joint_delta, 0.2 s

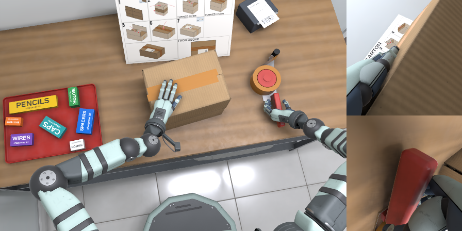R joints 108 53 -1 90 -37 -2 -166, 516 -406 28, 81 -24 -53, 3 93 -36, 41, tips 13 13 104, 18 67 105, 4 67 105, -10 67 102. L joints 89 34 70 112 13 49 -71, 545 14 145, 39 -18 -90, -82 39 -43, 25, tips 47 -87 63, 23 -121 80, 4 -130 85, -15 -122 81. Torso joints 783. Base. Camera 231 59 1222, 25 -5 -97, -18 -98 1

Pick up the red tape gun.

R479495508487492502505501t500500500i500500500m500500500r500500500 L499495506490536487520496t501501502i499505505m500506506r500504504 T497 B500500500
